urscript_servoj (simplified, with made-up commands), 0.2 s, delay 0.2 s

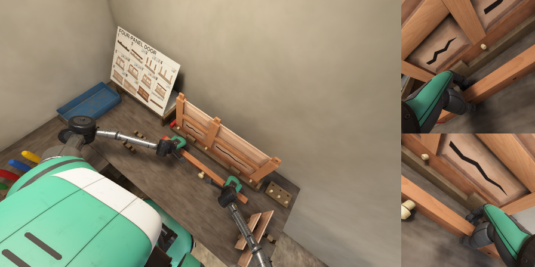R joints 58 59 -86 114 24 -59 75, 461 -187 26, 0 1 -100, 100 0 0, 27, tips 14 23 127, 23 64 124, 6 64 124, -9 40 62, -20 40 55. L joints 54 49 -81 112 21 -65 75, 468 130 26, 1 -1 -100, -100 1 -1, 26, tips 11 -23 127, 23 -64 124, 6 -65 123, -10 -40 61, -21 -40 55. Torso joints 306. Base. Camera 139 -117 964, 45 21 -87, 59 -80 12
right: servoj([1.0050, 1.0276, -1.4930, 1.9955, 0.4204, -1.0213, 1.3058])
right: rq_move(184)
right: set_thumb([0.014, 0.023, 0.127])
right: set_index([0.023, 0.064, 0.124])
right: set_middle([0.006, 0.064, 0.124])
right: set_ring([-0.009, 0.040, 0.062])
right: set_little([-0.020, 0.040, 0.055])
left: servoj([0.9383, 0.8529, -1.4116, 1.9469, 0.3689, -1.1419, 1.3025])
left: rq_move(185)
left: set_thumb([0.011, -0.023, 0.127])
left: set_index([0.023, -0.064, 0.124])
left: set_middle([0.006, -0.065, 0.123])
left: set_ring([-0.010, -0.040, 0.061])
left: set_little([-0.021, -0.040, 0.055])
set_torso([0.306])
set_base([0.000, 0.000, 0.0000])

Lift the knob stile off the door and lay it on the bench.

right: servoj([1.0244, 1.0443, -1.4767, 2.0299, 0.4552, -1.0502, 1.2873])
right: rq_move(168)
right: set_thumb([0.014, 0.019, 0.127])
right: set_index([0.023, 0.068, 0.125])
right: set_middle([0.006, 0.068, 0.125])
right: set_ring([-0.010, 0.040, 0.062])
left: servoj([0.9557, 0.8692, -1.3953, 1.9817, 0.4004, -1.1698, 1.2865])
left: rq_move(168)
left: set_thumb([0.012, -0.019, 0.127])
left: set_index([0.023, -0.068, 0.125])
left: set_middle([0.006, -0.068, 0.124])
left: set_little([-0.020, -0.040, 0.055])
set_base([0.000, 0.000, 0.0002])
